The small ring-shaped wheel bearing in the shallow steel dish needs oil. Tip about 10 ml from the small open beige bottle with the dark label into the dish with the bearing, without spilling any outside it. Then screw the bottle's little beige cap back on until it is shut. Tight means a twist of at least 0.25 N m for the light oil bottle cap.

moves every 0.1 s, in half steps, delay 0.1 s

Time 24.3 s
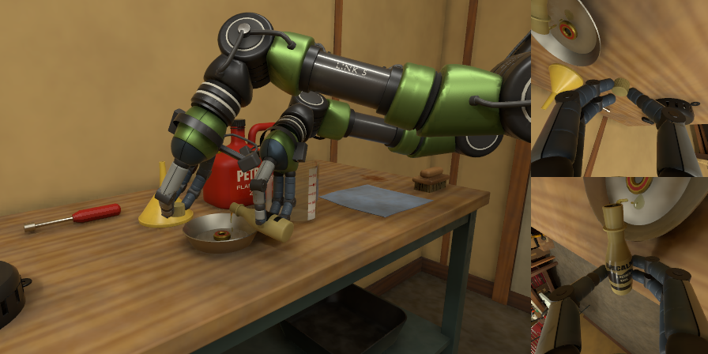C514 R499552388480587455544549575028t500478644i512523646m488523646e604521434 L465540374459587528472517406015t500519645i512484646m488488645e576503351

hold
hold
hold
hold
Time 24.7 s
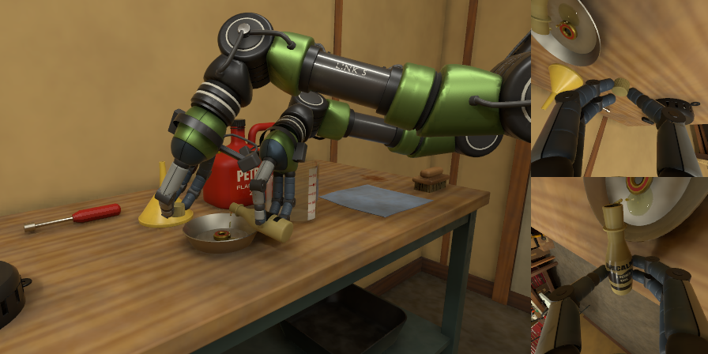C514 R499552388480587455544549575028t500478644i512523646m488523646e604521434 L465540374459587528472517406015t500519645i512484646m488488645e576503351

hold
hold
hold
hold
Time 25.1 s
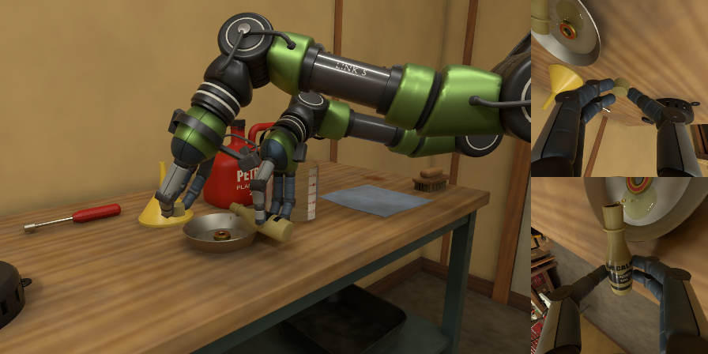C514 R499552388480587455544549575028t500478644i512523646m488523646e604521434 L465540374459587528472517406015t500519645i512484646m488488645e576503351

hold
hold
hold
hold
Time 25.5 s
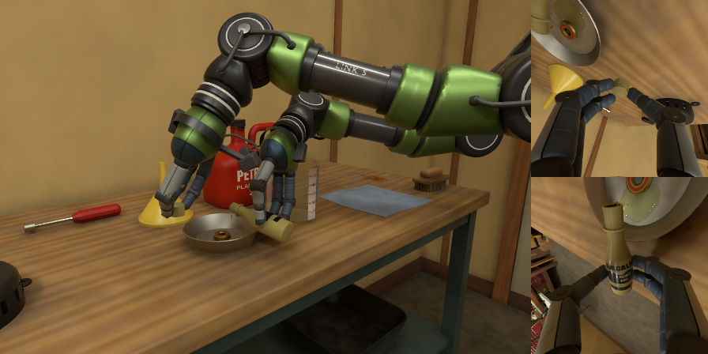C514 R499552388480587455544549575028t500478644i512523646m488523646e604521434 L465540374459587528472517406015t500519645i512484646m488488645e576503351

hold
hold
hold
hold
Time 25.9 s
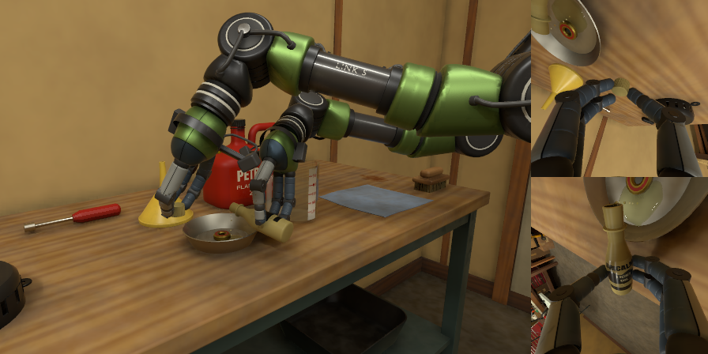C514 R499552388480587455544549575028t500478644i512523646m488523646e604521434 L465540374459587528472517406015t500519645i512484646m488488645e576503351

hold
hold
hold
hold
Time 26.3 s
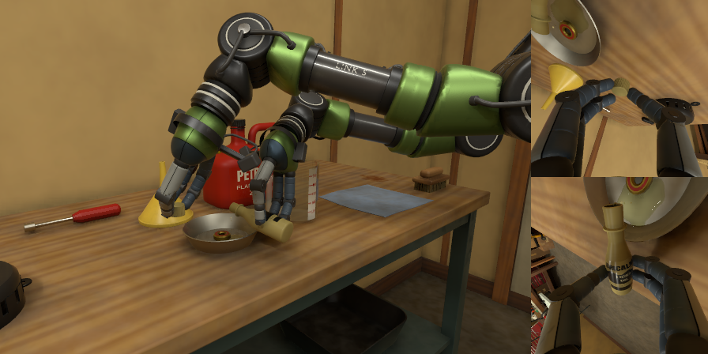C514 R499552388480587455544549575028t500478644i512523646m488523646e604521434 L465540374459587528472517406015t500519645i512484646m488488645e576503351

hold
hold
hold
hold
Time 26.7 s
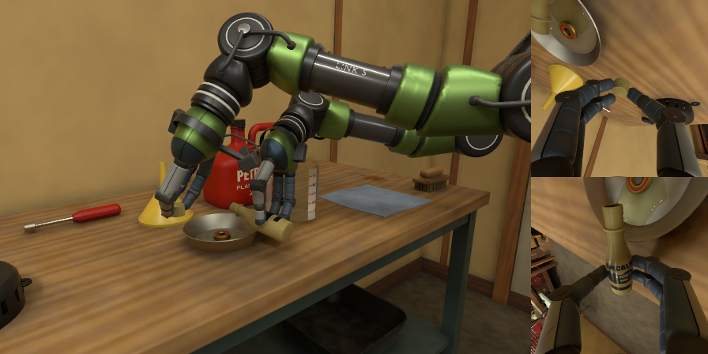C514 R499552388480587455544549575028t500478644i512523646m488523646e604521434 L465540374459587528472517406015t500519645i512484646m488488645e576503351

hold
hold
hold
hold
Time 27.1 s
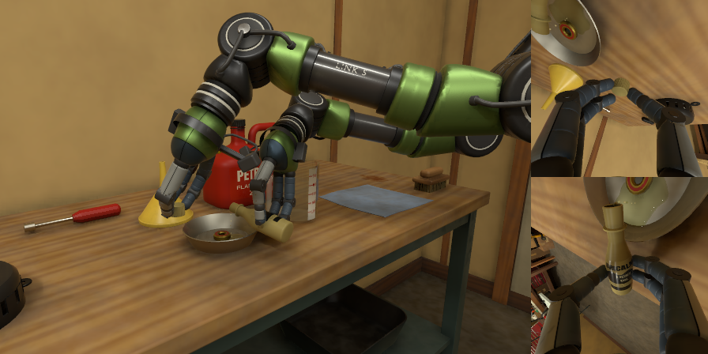C514 R499552388480587455544549575028t500478644i512523646m488523646e604521434 L465540374459587528472517406015t500519645i512484646m488488645e576503351

hold
hold
R502498500499500498500
hold
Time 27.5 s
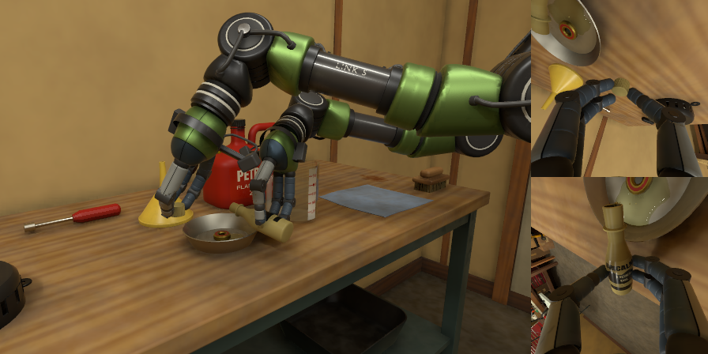C514 R499552388480587455544549575028t500478644i512523646m488523646e604521434 L465540374459587528472517406015t500519645i512484646m488488645e576503351

hold
hold
hold
hold
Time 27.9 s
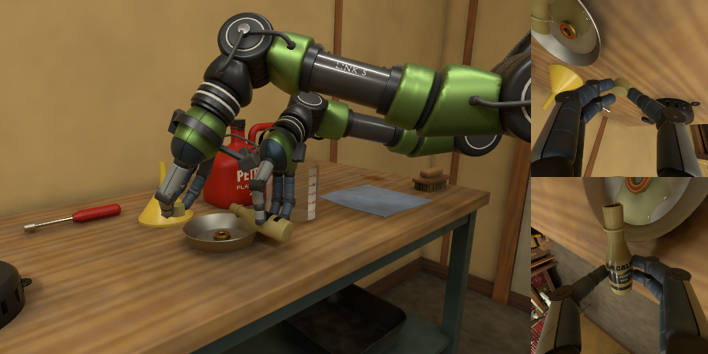C514 R499552388481587454545549575028t500478644i512523646m488523646e604521434 L465540374459587528472517406015t500519645i512484646m488488645e576503351

hold
hold
hold
hold
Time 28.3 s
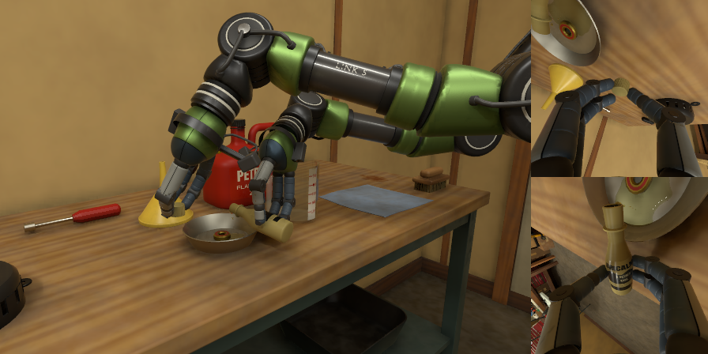C514 R499552388481587454545549575028t500478644i512523646m488523646e604521434 L465540374459587528472517406015t500519645i512484646m488488645e576503351

hold
hold
hold
hold
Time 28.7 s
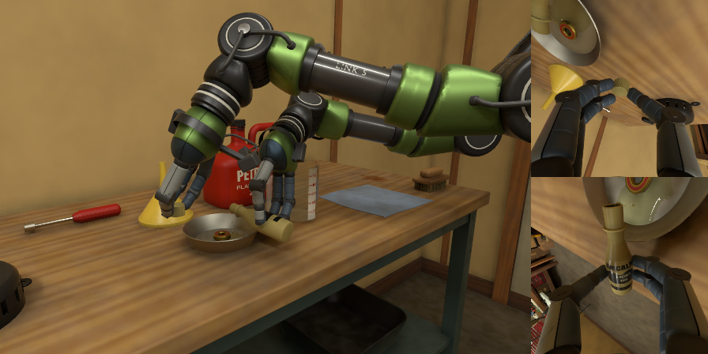C514 R499552388481587454545549575028t500478644i512523646m488523646e604521434 L465540374459587528472517406015t500519645i512484646m488488645e576503351

hold
hold
hold
hold
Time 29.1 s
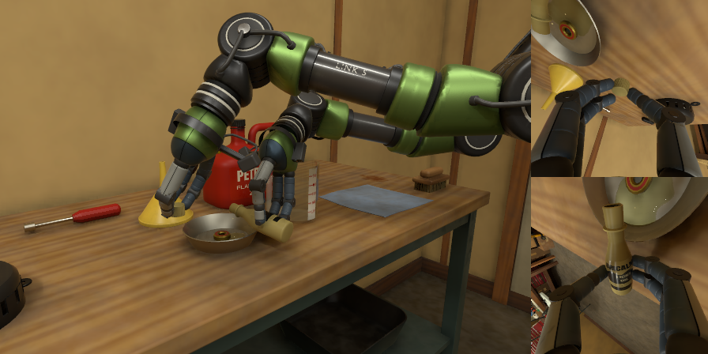C514 R499552388481587454545549575028t500478644i512523646m488523646e604521434 L465540374459587528472517406015t500519645i512484646m488488645e576503351

hold
hold
hold
hold
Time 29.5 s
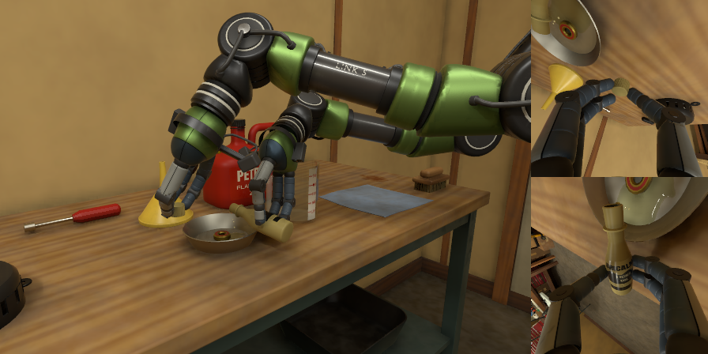C514 R499552388481587454545549575028t500478644i512523646m488523646e604521434 L465540374459587528472517406015t500519645i512484646m488488645e576503351

hold
hold
hold
hold
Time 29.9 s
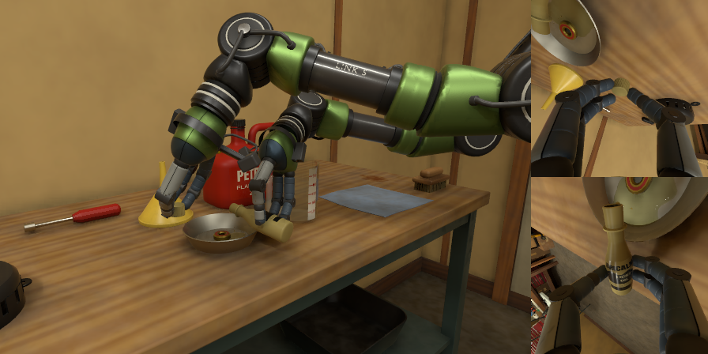C514 R499552388481587454545549575028t500478644i512523646m488523646e604521434 L465540374459587528472517406015t500519645i512484646m488488645e576503351

hold
hold
hold
hold
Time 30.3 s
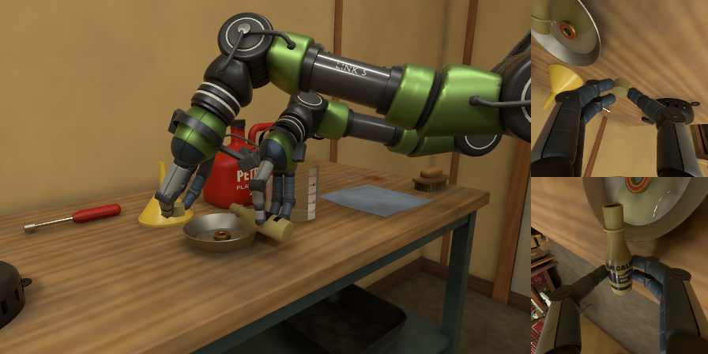C514 R499552388481587454545549575028t500478644i512523646m488523646e604521434 L465540374459587528472517406015t500519645i512484646m488488645e576503351

hold
hold
hold
hold
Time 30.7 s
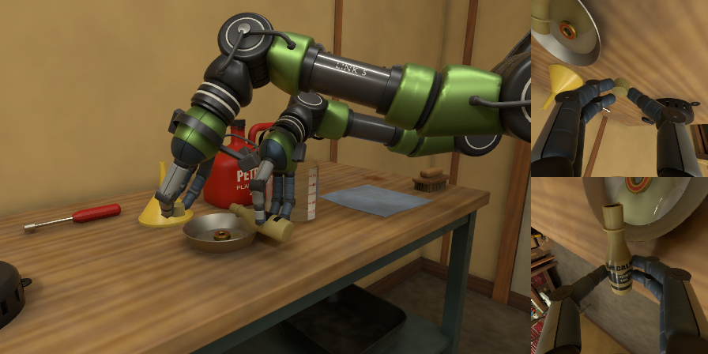C514 R499552388481587454545549575028t500478644i512523646m488523646e604521434 L465540374459587528472517406015t500519645i512484646m488488645e576503351

hold
hold
hold
hold
